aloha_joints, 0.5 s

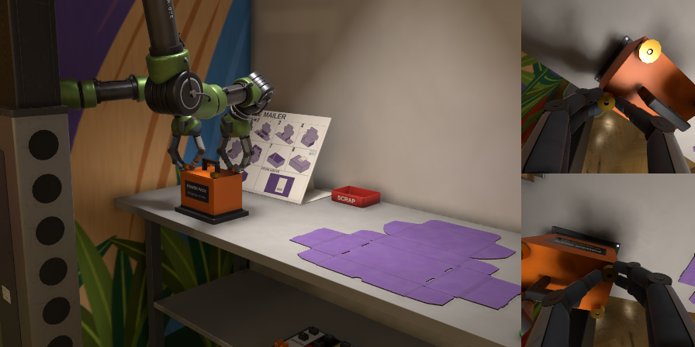R joints -13 5 89 40 -98 87, 464 -62 950, 0 0 -100, 35 -94 1, 14, tips 0 -16 145, 12 15 146, -12 15 146. L joints -21 -15 110 26 -63 138, 383 62 948, -1 0 -100, 53 -85 0, 15, tips 0 17 145, 12 -15 146, -12 -16 146. Torso joints 813. Base. Camera -584 -1236 1285, 68 70 -22, 72 -70 1
[-0.358, -0.266, 1.914, 0.452, -1.106, 2.402, 0.12, 0.000, 0.017, 0.145, 0.012, -0.015, 0.146, -0.012, -0.016, 0.146, -0.228, 0.090, 1.560, 0.693, -1.711, 1.521, 0.11, 0.000, -0.016, 0.145, 0.012, 0.015, 0.146, -0.012, 0.015, 0.146, 0.813, 0.000, 0.000, 0.000]

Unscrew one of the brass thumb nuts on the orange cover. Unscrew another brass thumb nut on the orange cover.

[-0.303, -0.219, 1.868, 0.614, -1.307, 2.042, 0.18, 0.000, 0.021, 0.145, 0.012, -0.020, 0.146, -0.012, -0.020, 0.147, -0.228, 0.031, 1.624, 0.676, -1.501, 1.784, 0.17, 0.000, -0.020, 0.145, 0.012, 0.019, 0.147, -0.012, 0.019, 0.146, 0.813, 0.000, 0.000, 0.000]
